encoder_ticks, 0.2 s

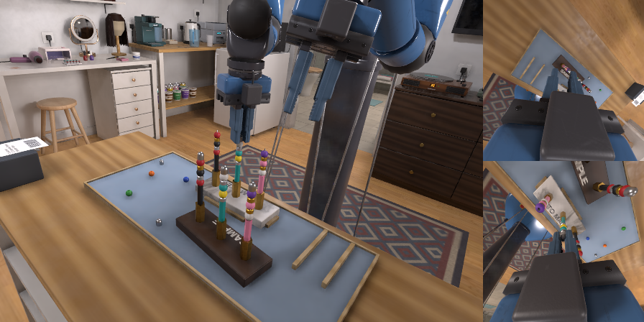R joints -31 11 93 0 -104 -33, 448 1 178, 0 0 -100, 90 -44 0, 11. L joints -3 14 111 -1 -104 33, 565 190 305, 34 0 -94, 46 -87 17, 23. Torso joints 827. Base. Camera 892 354 404, -71 -55 -45, -64 77 7
1697,2174,3106,2045,865,1670,11,2008,2202,3313,2036,861,2419,23,827,0,0,2048

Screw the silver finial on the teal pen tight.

1698,2173,3107,2048,867,1976,8,2008,2202,3312,2036,861,2419,23,827,0,0,2048
